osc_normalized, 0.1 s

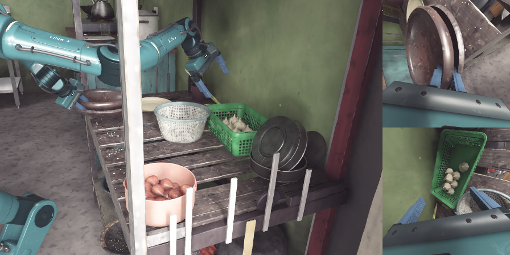R 555 -634 216, 42 -42 -80, -80 24 -55, 110. L 518 -110 61, 69 -14 -71, -69 17 -71, 20. Camera -415 -915 462, 86 33 -38, 36 -93 3

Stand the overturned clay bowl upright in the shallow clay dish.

[0.000, 0.000, 0.000, 0.000, 0.000, 0.000, -1.00, 0.000, 0.000, 0.000, 0.000, 0.000, 0.000, 0.37]
